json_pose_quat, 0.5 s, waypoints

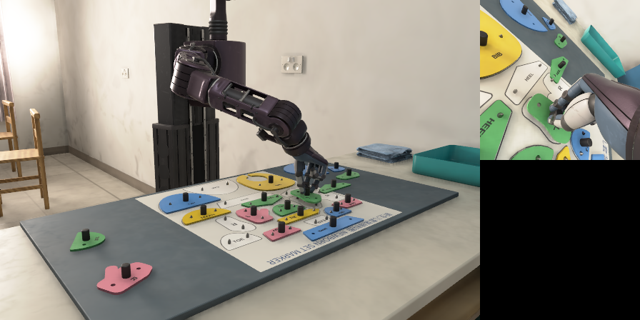R 545 -277 47, 0 -1 -100, 28 96 -1, 6, tips 13 26 105, 19 42 105, 5 47 105, -9 35 50, -18 34 45. Base. Camera 961 -1118 333, -58 79 -23, 81 59 0
{"arm": {"position": [0.545, -0.277, 0.047], "rotation": [0.001, -0.144, -0.990, 0.003], "gripper": 0.006, "thumb": [0.013, 0.026, 0.105], "index": [0.019, 0.042, 0.105], "middle": [0.005, 0.047, 0.105], "ring": [-0.009, 0.035, 0.050], "little": [-0.018, 0.034, 0.045]}, "base": [0.000, 0.000, 0.000]}

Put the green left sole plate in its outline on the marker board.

{"arm": {"position": [0.544, -0.277, 0.041], "rotation": [0.004, -0.125, -0.992, 0.005], "gripper": 0.000, "thumb": [0.013, 0.033, 0.104], "index": [0.020, 0.042, 0.105], "middle": [0.005, 0.043, 0.104], "ring": [-0.009, 0.035, 0.051]}}
